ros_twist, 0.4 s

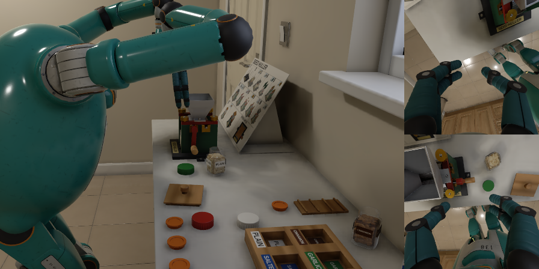R 366 -94 1026, 12 -1 -99, -41 -91 -4, 73, tips 0 -49 146, 12 40 147, -12 41 147. L 430 202 1061, 0 0 -100, -72 -69 0, 36, tips 0 27 145, 12 -26 147, -12 -26 146. Base. Camera -103 -1102 1284, 45 84 -32, 89 -46 2

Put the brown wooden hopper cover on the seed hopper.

right_twist: {linear: {x: -0.094, y: -0.248, z: -0.080}, angular: {x: 0.13, y: 0.30, z: -0.12}}
right_gripper: {position: 0.047}
right_thumb: {thumb_x: 0.000, thumb_y: 0.034, thumb_z: 0.000}
right_index: {index_x: 0.000, index_y: -0.018, index_z: 0.000}
right_middle: {middle_x: 0.000, middle_y: -0.018, middle_z: 0.000}
left_twist: {linear: {x: 0.000, y: 0.000, z: 0.000}, angular: {x: 0.00, y: 0.00, z: 0.00}}
left_gripper: {position: 0.035}
left_thumb: {thumb_x: 0.000, thumb_y: 0.000, thumb_z: 0.000}
left_index: {index_x: 0.000, index_y: 0.000, index_z: 0.000}
left_middle: {middle_x: 0.000, middle_y: 0.000, middle_z: 0.000}
cmd_vel: {linear: {x: 0.000, y: 0.000}, angular: {z: 0.000}}
